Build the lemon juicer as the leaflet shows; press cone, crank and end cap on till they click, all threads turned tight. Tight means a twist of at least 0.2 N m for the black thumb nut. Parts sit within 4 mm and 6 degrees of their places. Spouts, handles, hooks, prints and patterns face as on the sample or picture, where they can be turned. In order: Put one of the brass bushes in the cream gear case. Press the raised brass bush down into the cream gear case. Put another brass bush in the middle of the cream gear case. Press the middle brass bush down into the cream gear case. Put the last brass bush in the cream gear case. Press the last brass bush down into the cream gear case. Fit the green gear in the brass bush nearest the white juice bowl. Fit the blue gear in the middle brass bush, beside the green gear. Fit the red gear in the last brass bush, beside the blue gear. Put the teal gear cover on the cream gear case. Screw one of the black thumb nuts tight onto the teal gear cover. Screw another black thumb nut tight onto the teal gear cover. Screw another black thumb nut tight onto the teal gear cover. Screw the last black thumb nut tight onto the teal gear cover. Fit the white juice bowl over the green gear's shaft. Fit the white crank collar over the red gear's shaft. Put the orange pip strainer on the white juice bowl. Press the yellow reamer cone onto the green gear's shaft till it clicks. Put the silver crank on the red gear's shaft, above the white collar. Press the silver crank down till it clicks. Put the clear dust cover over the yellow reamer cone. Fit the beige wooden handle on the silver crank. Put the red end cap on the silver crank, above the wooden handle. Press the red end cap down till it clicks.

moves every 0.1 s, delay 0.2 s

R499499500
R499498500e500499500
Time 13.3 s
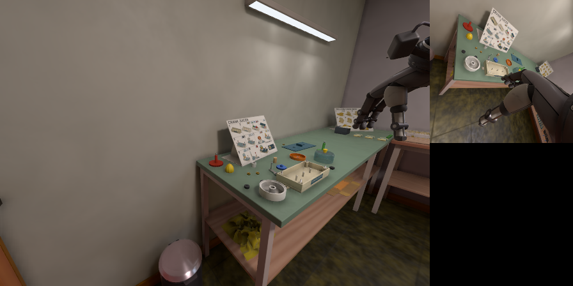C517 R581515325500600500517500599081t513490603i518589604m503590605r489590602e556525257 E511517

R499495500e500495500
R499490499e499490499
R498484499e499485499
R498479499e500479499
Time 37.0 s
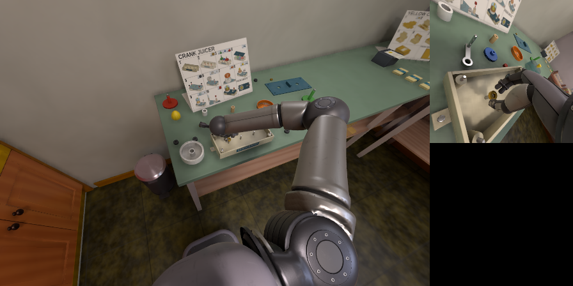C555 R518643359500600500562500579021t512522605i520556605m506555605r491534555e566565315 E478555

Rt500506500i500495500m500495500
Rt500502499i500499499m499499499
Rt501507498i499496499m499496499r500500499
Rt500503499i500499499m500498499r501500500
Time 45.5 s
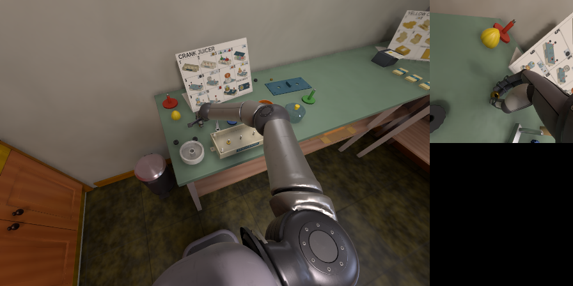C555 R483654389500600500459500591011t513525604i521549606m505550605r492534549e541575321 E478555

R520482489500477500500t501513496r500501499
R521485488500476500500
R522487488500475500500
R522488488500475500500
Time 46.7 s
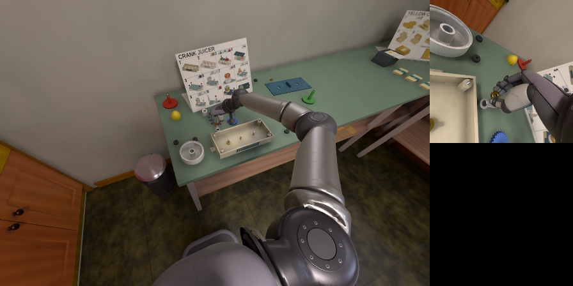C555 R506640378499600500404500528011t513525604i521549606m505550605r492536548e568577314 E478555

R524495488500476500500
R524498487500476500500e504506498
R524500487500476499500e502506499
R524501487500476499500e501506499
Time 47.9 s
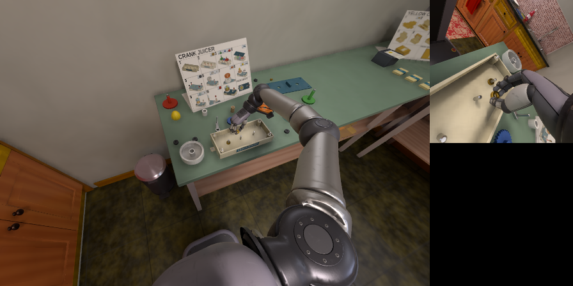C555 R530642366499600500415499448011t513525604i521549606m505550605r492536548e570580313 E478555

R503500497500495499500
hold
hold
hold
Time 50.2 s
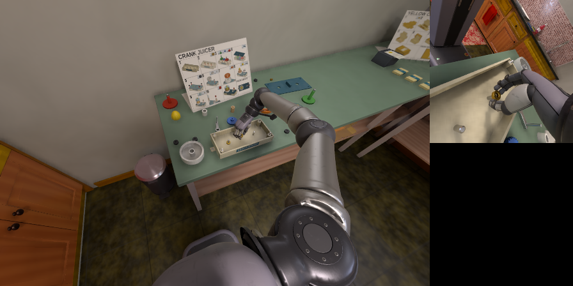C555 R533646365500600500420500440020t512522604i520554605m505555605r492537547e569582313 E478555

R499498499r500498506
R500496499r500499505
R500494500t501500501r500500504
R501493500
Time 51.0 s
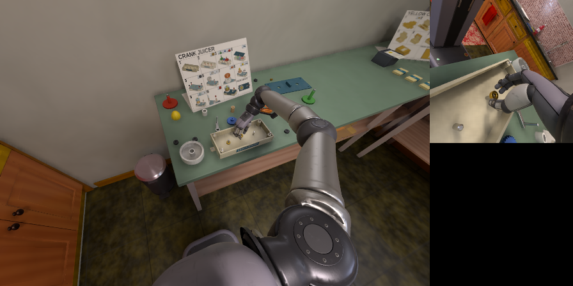C555 R534644365500600500420500440022t513522605i520557605m505557605r492534555e569581313 E478555

hold
hold
Rt500505500i500495500m500496500
Rt500506500m500495500
Rt500506500i500494500m500495500
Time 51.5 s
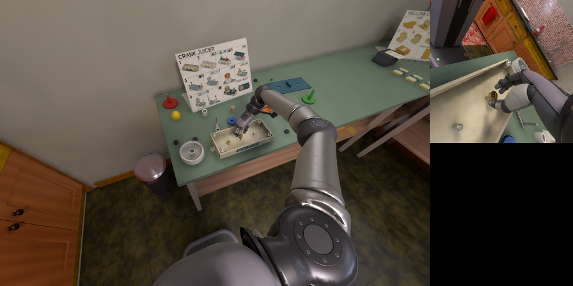C555 R534644365500600500420500440020t513523605i520556606m505556605r492534555e569581313 E478555

Rt500505500i500494500m500495500
Rt500502499i500499499m500499499
Rt500507498i499497499m500497499
Rt500501500i500498500m500497500
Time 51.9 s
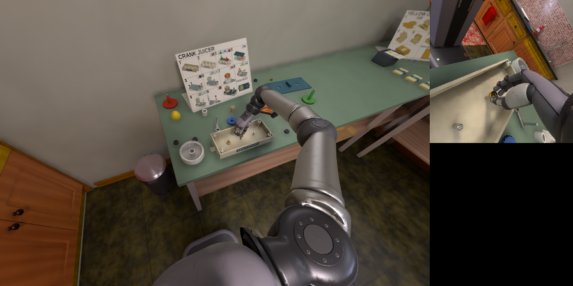C555 R534644365500600500420500440007t513530605i520549605m505550605r492534555e569581313 E478555

R500498499t500504499i499497500m500498500
Rt501508497i499496498m500497498r500500498
Rt500499500i500501500m500499500r500500501
Ri501502501m500500501r500500501
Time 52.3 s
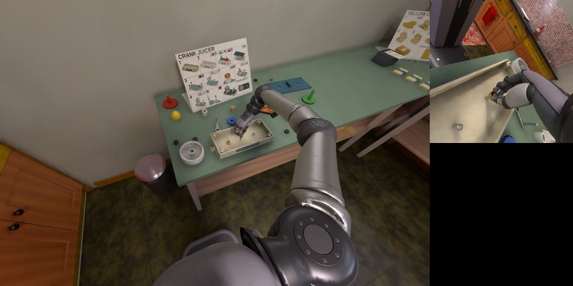C555 R534643365500600500420500440000t513535603i519546604m505547604r492534555e569581313 E478555

R499499499t499495502
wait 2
R499500499
R499504499
R499508499
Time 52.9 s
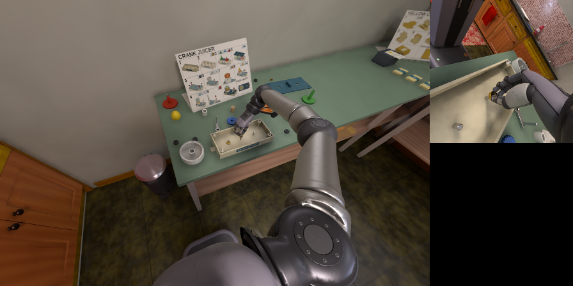C555 R534643365500600500420500440004t513531605i520548605m505547605r492534556e569581313 E478555

R500511499
R500516498
R500519499m501502501
R500520499
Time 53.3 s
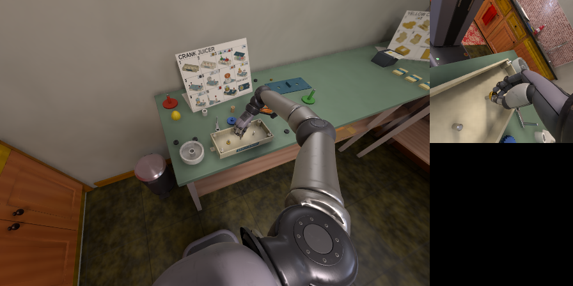C555 R534645366500600500420500440004t512531605i520548605m505546604r492534556e568582314 E478555

R500518499m501503502
R500516498i499500500
R500512499t501502499m500503502
hold
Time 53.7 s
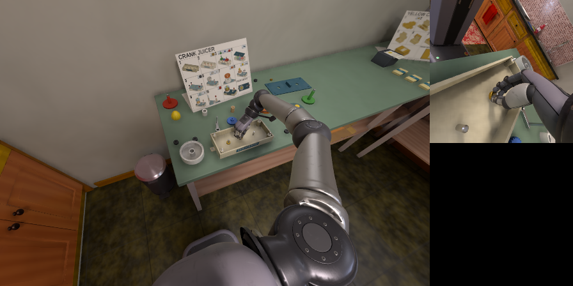C555 R533650366500600500420500440004t512530605i520547605m506546604r492534556e567584315 E478555

Rm500504503
hold
Rt501503500m500505503
Ri500499500
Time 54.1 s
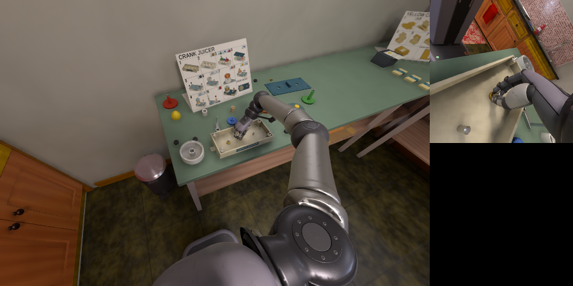C555 R533650366499600500420500440004t512530604i519547605m505546604r492534556e566584315 E478555

R500506499t501499500i501503500m500507502
R500503499t501492500i501509500m500511502
R500502499t500488500i501512500m500514502
Rt500487500i500511500m500514502
R499500499t500492500i500506500m500514503
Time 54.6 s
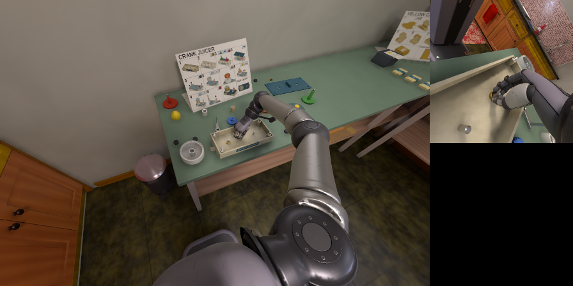C555 R534650365500600500420500440011t513528604i520553605m505549603r492534556e567584314 E478555

R499496499t500497500
R499481499m500501500e506495498
R499467499
R500457498m500498500
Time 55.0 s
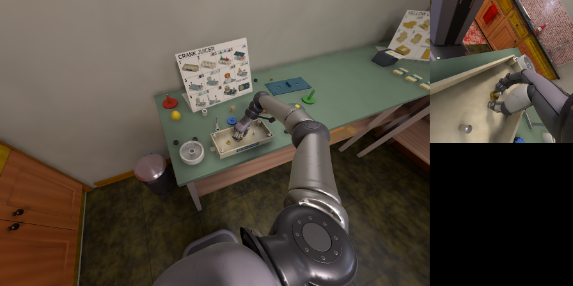C555 R534649365500600500420500440032t512517604i520561605m505563606r492534556e567583314 E478555

R500457499
R500470498m500499500
R499485499
hold
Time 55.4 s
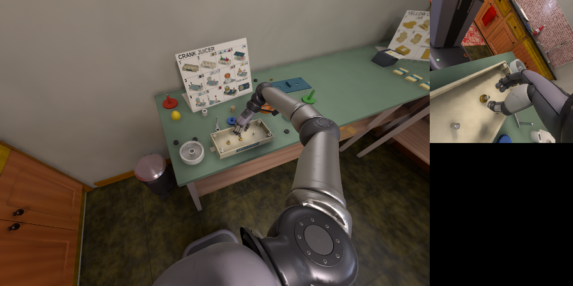C555 R534637365500600500420500440031t512517604i520561605m505561606r492534556e571578313 E478555

hold
R499499499
hold
B500493500
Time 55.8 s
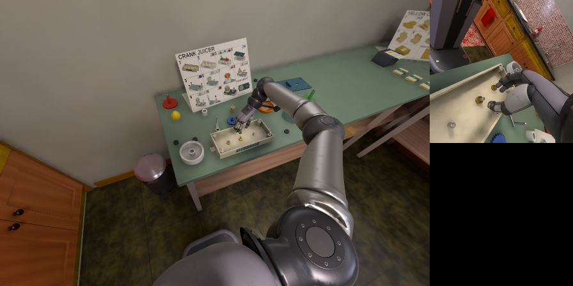C555 R534635365500600500420500440031t512517604i520561605m505561606r492534556e571577313 E478555

B500480500
B499466501
B499454501
B499444501
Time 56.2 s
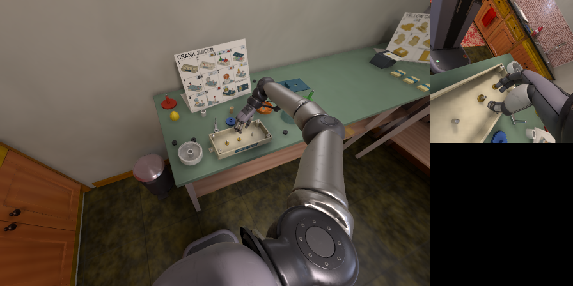C555 R534634365501600500420500440031t512517604i520561605m505561606r492534556e573577313 E478555

B499438501
B499436501
B499437501
B499442501
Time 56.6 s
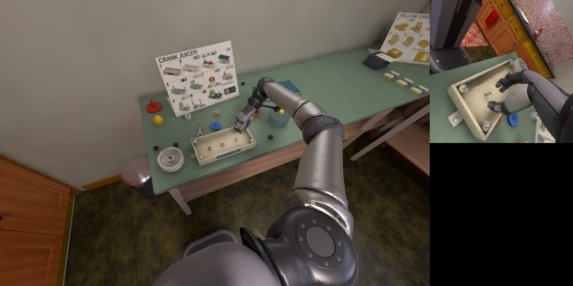C555 R534635365500600500420500440031t512517604i520561605m505561606r492534556e571577312 E478555

B499450501
B499462500
B500475500
B500488500
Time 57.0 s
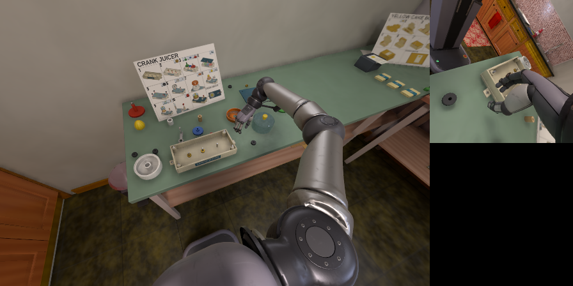C555 R533635365500600500420500440031t512517604i520561605m505561605r492534556e570577312 E478555

B504495500
B511493500
B520485500
B528477500
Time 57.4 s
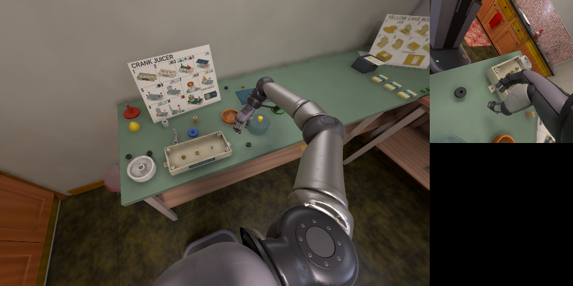C555 R533634365500600500420500440031t512517604i520561605m505561605r492534556e572577314 E478555

B535471499
B541466499
B547462499
B551459499
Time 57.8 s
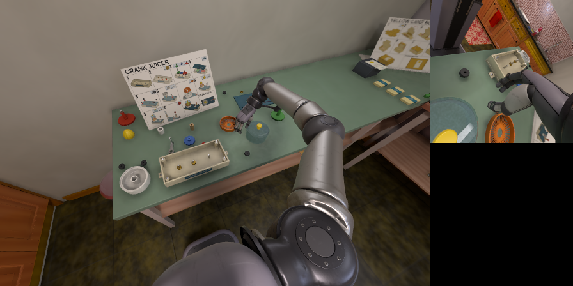C555 R534635365500600500420500440031t512518604i520561605m505561605r492534556e571577313 E478555

B554457499
B554456499
B554457499
B552458499
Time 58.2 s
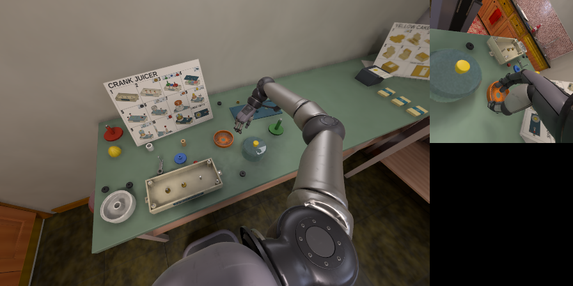C555 R534635365500600500420500440031t512518604i520561605m505561605r492534556e571577312 E478555

B550460499
B545464499
B539469499
B533474500
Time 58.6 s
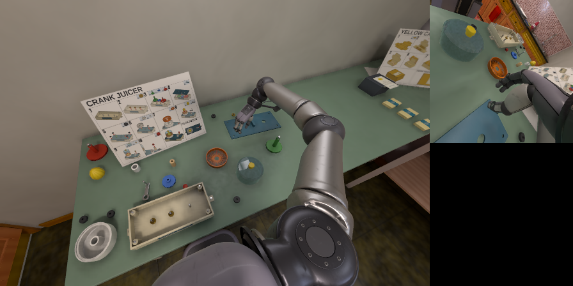C555 R533635365500600500420500440031t512517604i520561605m505561605r492534556e571577312 E478555

B525479500
B517486500
B508493500
hold
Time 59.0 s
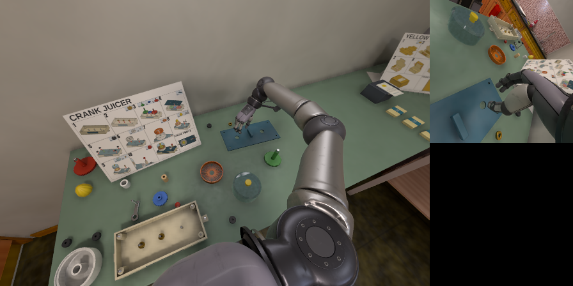C555 R533635364500600499420500440031t512517604i520561605m505561605r492534556e571577311 E478555

hold
hold
hold
hold
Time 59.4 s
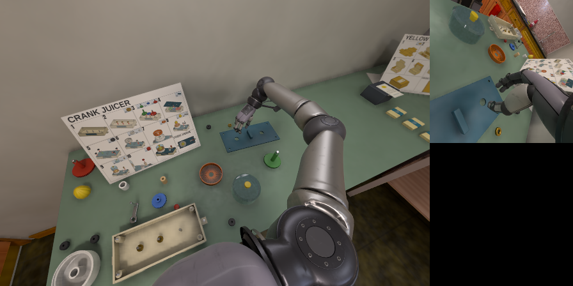C555 R534634365500600500420500440031t512518604i520561605m505561605r492534556e571577313 E478555

hold
hold
R496500505500507500500
R493502512500515500500
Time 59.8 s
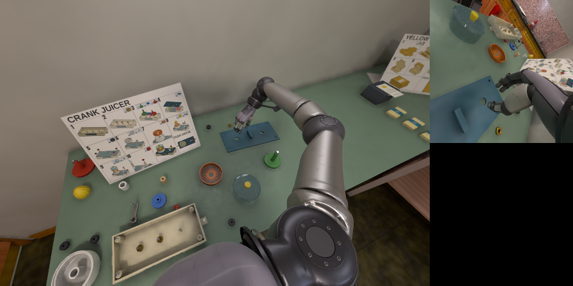C555 R533635365500600500420500440031t512518604i520561605m505561605r492534556e571577313 E478555

R491504517500520500500
R490505518500522500500
R490506517501522500500
R490507517501522500500
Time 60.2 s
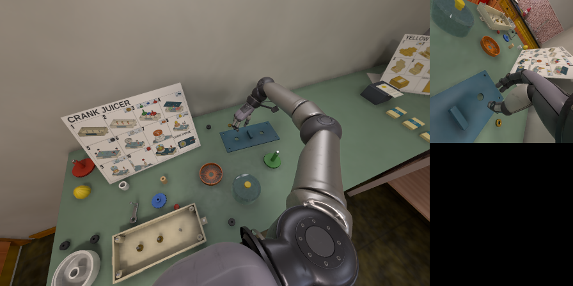C555 R531636370500600499410500457031t512518604i520561605m505561605r492534556e569578313 E478555

R491507517501521500500
R491507517500522500500
R491507517500522500500
R491508516500522500500
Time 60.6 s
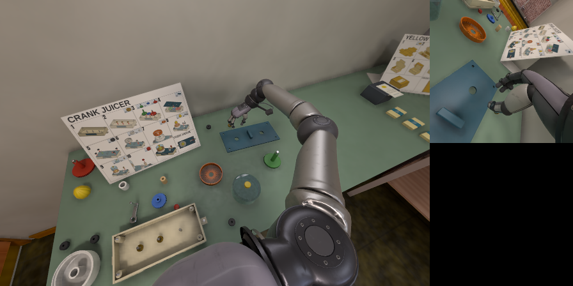C555 R528639376500600500402500481031t512518604i520561605m505561605r492534556e568579314 E478555

R491508516501521500500
R491509516501521500500
R491509516501521500500
R491510516500522500500
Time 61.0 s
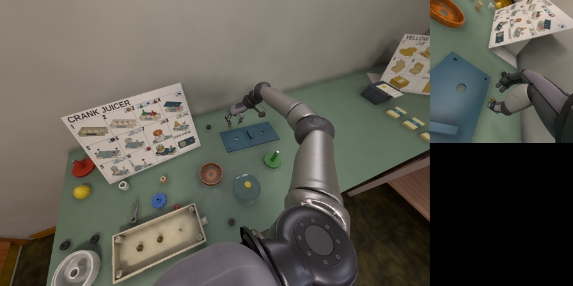C555 R525642382500600500400500507031t512518604i520561605m505561606r492534556e567580314 E478555

R491510516500522500500
R492510514500520500500e495505501
R494506510501514500500e497505501
hold
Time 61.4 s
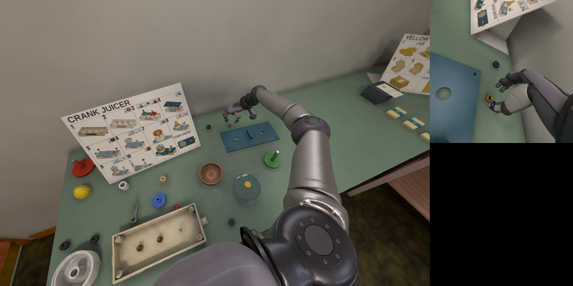C555 R522646388500600499406500533031t512518604i520561605m505561605r492534556e565581315 E478555

hold
hold
hold
hold
R500499498
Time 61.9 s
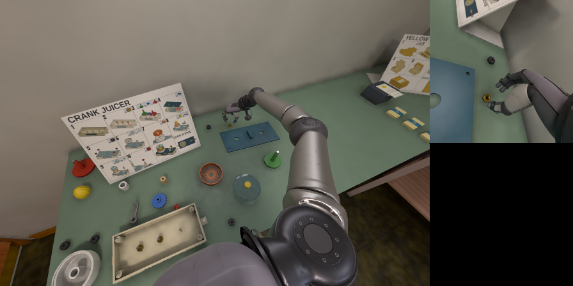C555 R521647389500600500408500539031t512518604i520561605m505561605r492534556e565582315 E478555

hold
R500499498
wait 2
R499507499
R499514499
R499518499
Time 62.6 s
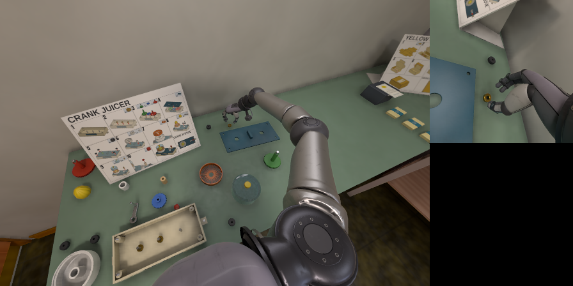C555 R521647389500600500408500539031t512518604i520561605m505561605r492534556e565582315 E478555

R499517499
R499513499
R499510499
hold
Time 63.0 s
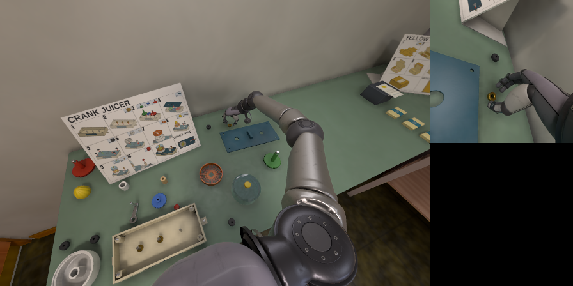C555 R521653389500600500408500538031t512518604i520561605m505561605r492534556e563585315 E478555

hold
R500500499
hold
Rt500501500
Rt500504500i500496500m500496500
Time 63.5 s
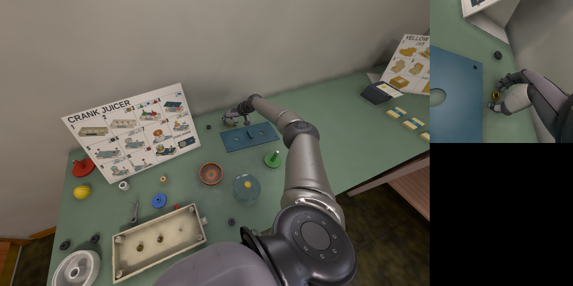C555 R521655389500600500408500539031t512518604i520561605m505561605r492534556e562586316 E478555

Rt500505500i500495500m500495500
Rt500505500i500495500m500495500
R499500499t500505500i500495500m500495500
Rt500505500i500495500m500495500
Rt500506500i500495500m500495500
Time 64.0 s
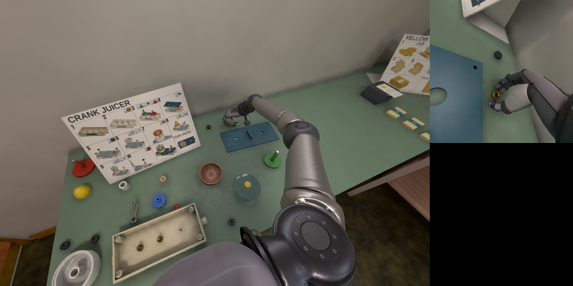C555 R521655389500600500408500539022t512521605i520555605m505555605r492534556e562586316 E478555

Rt500506500i500494500m500495500
Rt500507500i500494500m500494500
Rt500502499i499494499m500500499
Rt501508498i499498499m500497498
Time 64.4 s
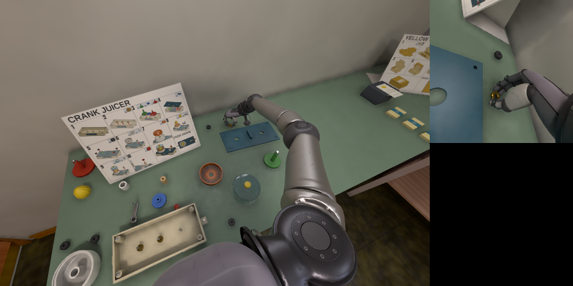C555 R521655390500600500408500539014t512523606i521549606m505550606r492534556e562586316 E478555

Rt501514496i499497498m500495497r500500498
Rt502519494i499495498m500492497
Ri498493498r500500497
hold
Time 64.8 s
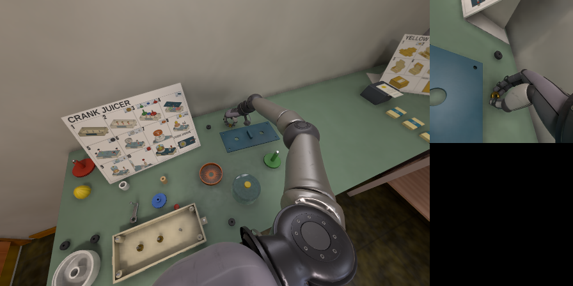C555 R521655389500600500408500539012t513525605i520548605m505550605r492534554e562586316 E478555

Rt501516495i498493497m499491496r500500498
Rr500500498
hold
Rr500500498
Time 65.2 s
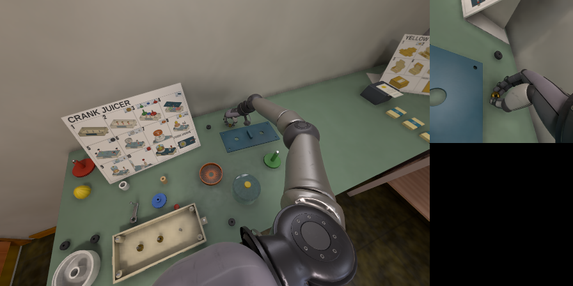C555 R521655389500600500408500539012t513525605i520548605m505550606r492534552e562586316 E478555

R499499499
R499493499r500500498
R499486499
R499479499
R500478499t500512497i500495499m500494498r500501498
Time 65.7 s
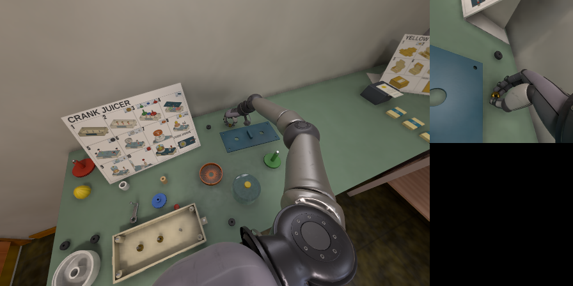C555 R521653389500600500408500538012t512525605i520548605m505550605r492534549e563585315 E478555

R500484499
hold
Rm500493497r500501499
hold
